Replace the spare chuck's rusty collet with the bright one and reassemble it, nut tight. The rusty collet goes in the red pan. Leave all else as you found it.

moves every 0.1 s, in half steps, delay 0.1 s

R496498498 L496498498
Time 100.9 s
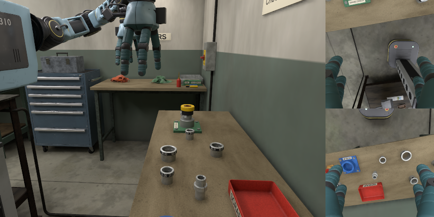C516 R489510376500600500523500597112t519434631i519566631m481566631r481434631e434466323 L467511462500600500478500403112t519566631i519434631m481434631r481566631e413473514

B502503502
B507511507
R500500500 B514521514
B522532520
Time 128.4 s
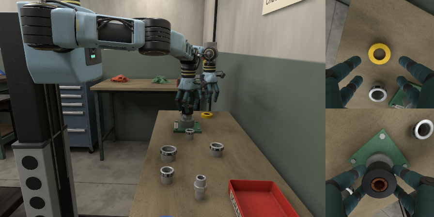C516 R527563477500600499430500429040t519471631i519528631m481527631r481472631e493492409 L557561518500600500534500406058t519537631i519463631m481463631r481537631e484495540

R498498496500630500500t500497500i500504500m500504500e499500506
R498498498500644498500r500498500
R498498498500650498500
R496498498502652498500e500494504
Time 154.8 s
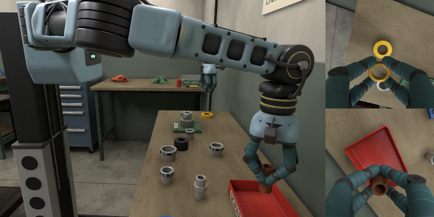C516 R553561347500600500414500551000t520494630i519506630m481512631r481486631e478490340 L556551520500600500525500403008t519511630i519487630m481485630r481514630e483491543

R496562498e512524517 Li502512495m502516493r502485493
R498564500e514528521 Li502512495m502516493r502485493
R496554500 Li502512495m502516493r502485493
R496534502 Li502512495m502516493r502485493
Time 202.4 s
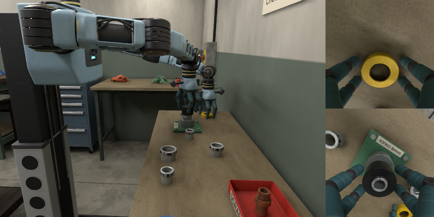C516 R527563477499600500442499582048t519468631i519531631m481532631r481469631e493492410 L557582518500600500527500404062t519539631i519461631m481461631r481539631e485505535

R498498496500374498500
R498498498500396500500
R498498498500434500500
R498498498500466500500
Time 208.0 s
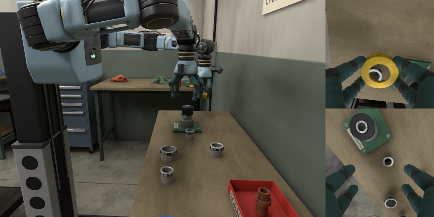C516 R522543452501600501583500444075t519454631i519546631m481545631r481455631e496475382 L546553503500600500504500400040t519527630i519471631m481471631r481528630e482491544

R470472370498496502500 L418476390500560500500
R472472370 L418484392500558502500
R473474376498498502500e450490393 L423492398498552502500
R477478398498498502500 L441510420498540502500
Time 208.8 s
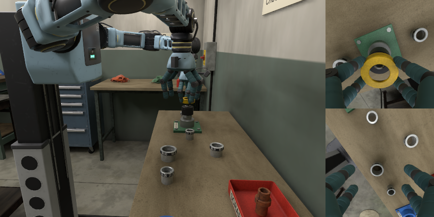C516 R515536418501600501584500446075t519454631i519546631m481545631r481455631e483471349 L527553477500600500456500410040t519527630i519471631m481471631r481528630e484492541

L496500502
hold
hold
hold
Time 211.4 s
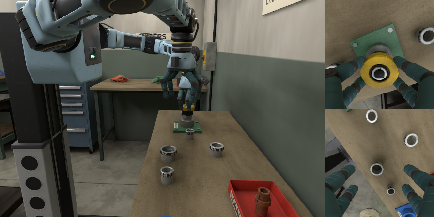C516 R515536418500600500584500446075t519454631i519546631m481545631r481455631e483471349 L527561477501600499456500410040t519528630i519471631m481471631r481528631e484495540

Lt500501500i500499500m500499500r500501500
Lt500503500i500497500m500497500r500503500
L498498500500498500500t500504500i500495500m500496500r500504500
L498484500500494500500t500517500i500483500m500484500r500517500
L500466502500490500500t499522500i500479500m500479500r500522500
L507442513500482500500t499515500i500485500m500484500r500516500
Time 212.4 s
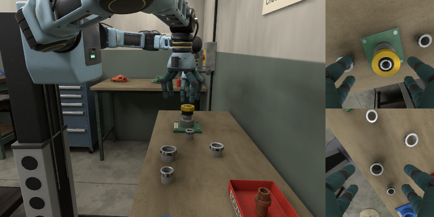C516 R515536418500600501584500446075t519454631i519546631m481545631r481455631e483471349 L530549481501600500469500405085t518551631i519450631m481450631r481550631e483491542

L571452601502456500500
L571456601502460500500
L567460595502464500500
L555466581502472500500
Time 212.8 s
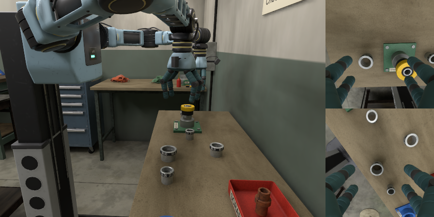C516 R515536418500600500584500446075t519454631i519546631m481545631r481455631e483471349 L542541497500600499493499400085t518551631i519449631m481450631r481551631e481488545

L541474560502480500500
L524484536502488498500
hold
hold
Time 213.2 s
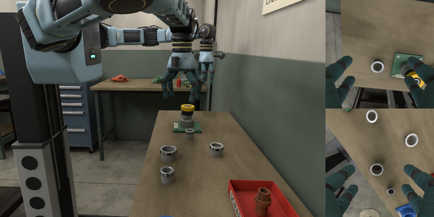C516 R515536418500600500584500446075t519454631i519546631m481545631r481455631e483471349 L550536509500600500507500400085t518551631i519449631m481450631r481551631e482486544

hold
L498500498500500500500
hold
hold
hold
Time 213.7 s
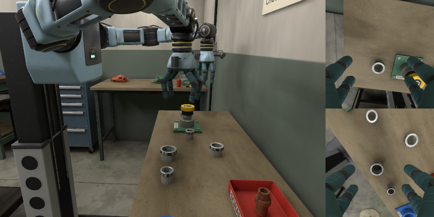C516 R515536418500600500584500446075t519454631i519546631m481545631r481455631e483471349 L551536509500600500508500400085t518551631i519449631m481450631r481551631e482486544

hold
hold
hold
hold
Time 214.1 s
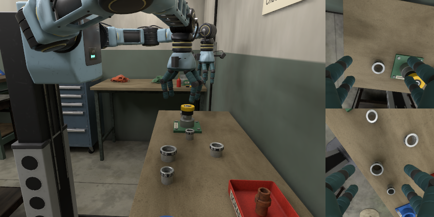C516 R515536418500600500584500446075t519454631i519546631m481545631r481455631e483471349 L551536509500600500508500400085t518551631i519449631m481450631r481551631e482486544

hold
hold
hold
hold
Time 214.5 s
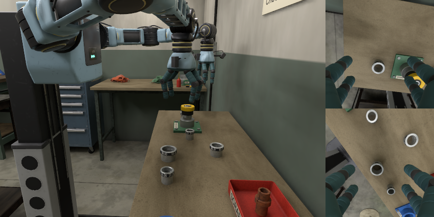C516 R515536418500600500584500446075t519454631i519546631m481545631r481455631e483471349 L551536509500600500508500400085t518551631i519449631m481450631r481551631e482486544

done
